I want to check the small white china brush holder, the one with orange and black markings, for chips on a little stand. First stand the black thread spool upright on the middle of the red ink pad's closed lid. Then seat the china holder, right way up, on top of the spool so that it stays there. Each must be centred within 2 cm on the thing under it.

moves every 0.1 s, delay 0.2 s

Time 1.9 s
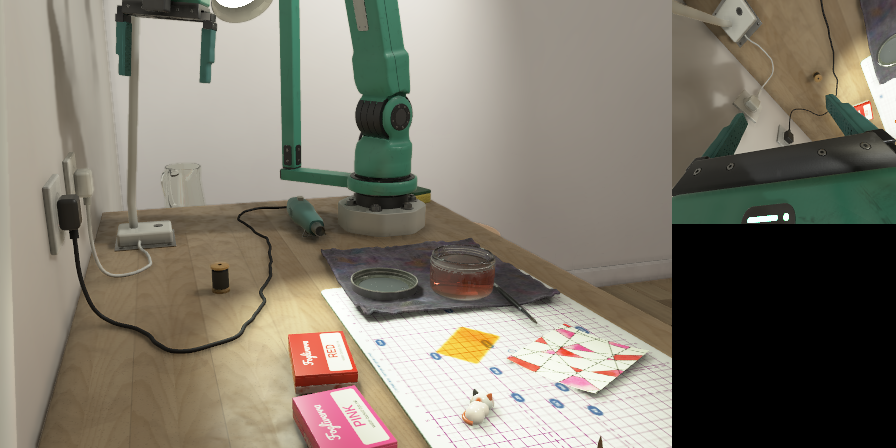C516 R441511472491599493599508485110

hold
R501499496500499500500
R502499490500498500500
R507499477500492500500
R514500464501484501500
R524504455501471501500
R534509454502458502500
R540512459503449503500
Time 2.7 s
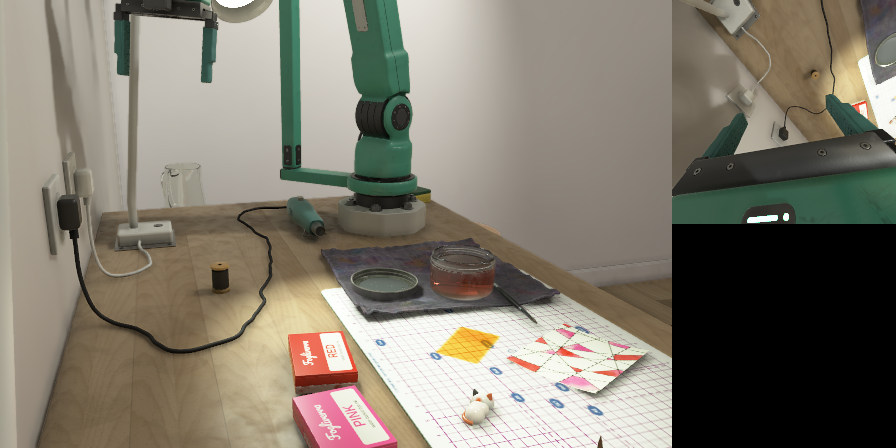C516 R443511464492599493600508495110

R542515466503443504496
R542516473502441506500
R541517477500441507486
R540519480498441510500
R539521482496442512475
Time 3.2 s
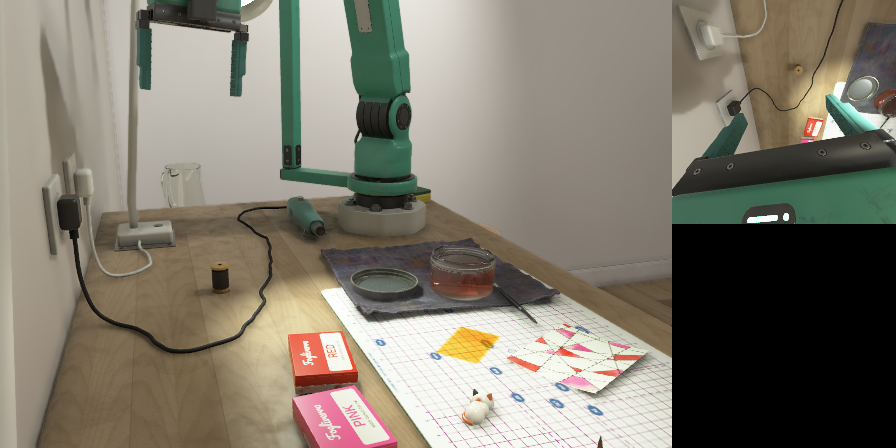C516 R458516450493599490579512561110

R538525484494442515500
R536529486493443518465
R532534489492444520500
R526540493492445523490
R517545498492447526500
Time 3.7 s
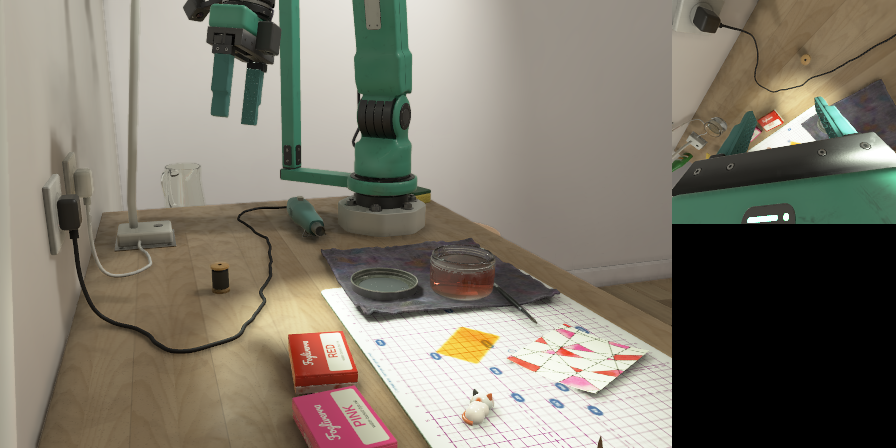C516 R472525443487596476510525596075

R507550503493449530490
R495552508494454532500
R485552511495460534500
R476551513495468534500
R469550514495478530500
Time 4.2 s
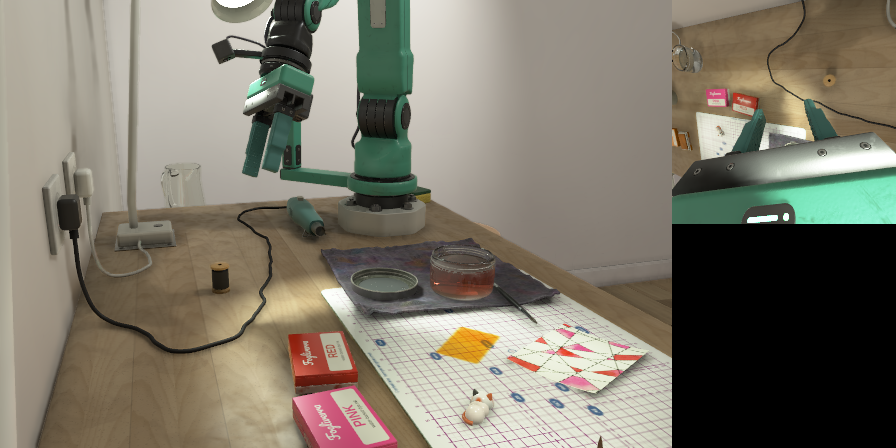C516 R476544443476586455438523575055

R465547515495487525500
R466542514496496516500
R470534512497502509500
R477525509
R483516507499503502500
